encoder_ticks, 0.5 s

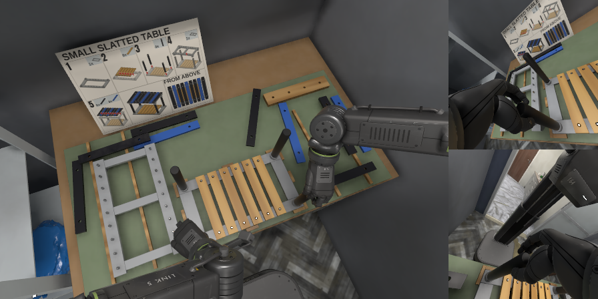R joints 103 35 -127 88 137 -81 -125, 439 -182 202, -1 -1 -100, -94 34 0, 26, tips 12 20 105, 20 58 105, 5 58 105, -8 34 55, -18 33 50. L joints 107 32 -129 129 51 -81 133, 443 139 202, 0 0 -100, -89 -46 0, 25, tips 12 -21 105, 20 -58 105, 6 -58 105, -8 -33 55, -18 -33 50. Torso joints 853. Base. Camera 380 102 847, 35 -15 -92, -35 -94 2
3214,2447,605,3047,3602,1128,625,26,12,20,105,20,58,105,5,58,105,-8,34,55,-18,33,50,3265,2412,586,3514,2632,1122,3561,25,12,-21,105,20,-58,105,6,-58,105,-8,-33,55,-18,-33,50,853,0,0,2048

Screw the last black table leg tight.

3213,2456,604,3051,3604,1146,641,20,12,19,105,20,50,105,5,54,106,-9,34,56,-18,33,50,3301,2399,538,3515,2629,1177,3557,17,12,-22,105,20,-55,106,6,-49,105,-8,-33,55,-18,-33,50,853,0,0,2048
